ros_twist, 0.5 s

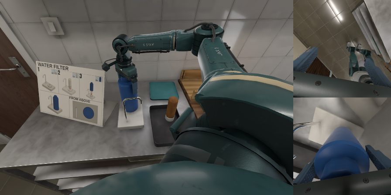R 477 -353 187, 0 0 -100, 100 -9 0, 106. L 402 377 521, 0 0 -100, 0 -100 0, 110. Base. Head -48 43. Camera 85 -61 556, 49 -54 -68, -74 -67 0

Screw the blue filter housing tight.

right_twist: {linear: {x: 0.000, y: 0.000, z: 0.000}, angular: {x: 0.00, y: 0.00, z: 2.12}}
right_gripper: {position: 0.106}
left_twist: {linear: {x: 0.000, y: 0.000, z: 0.000}, angular: {x: 0.00, y: 0.00, z: 0.00}}
left_gripper: {position: 0.110}
cmd_vel: {linear: {x: 0.000, y: 0.000}, angular: {z: 0.000}}
head: {pan: 0.00, tilt: 0.00}
